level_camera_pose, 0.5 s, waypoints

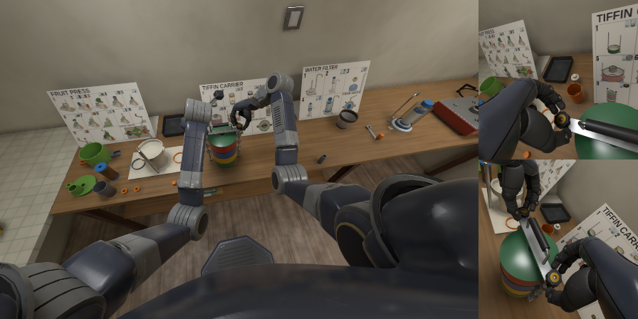R 2 503 495, -13 97 -18, -79 0 61, 30, tips 15 24 124, 24 70 125, 6 70 126, -9 39 65, -21 39 59. L -157 500 464, 16 97 17, 75 0 -66, 30, tips 15 -24 124, 24 -69 125, 7 -69 125, -10 -40 65, -22 -40 59. Base. Camera 745, 0 84 54, 100 0 0
R501626374487597482421500561030t500500500i500500500m500500500r500500500l500500500 L461625366516597517575500434030t500500500i500500500m500500500r500500500l500500500 B500500500

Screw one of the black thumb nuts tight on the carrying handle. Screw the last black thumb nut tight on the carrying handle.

R501626373483597486437500578004t502518496i499489498m500489497r499501498l501499498 L461625366518597513559500419006t501485496i499508498m499507498r500500497l501501498
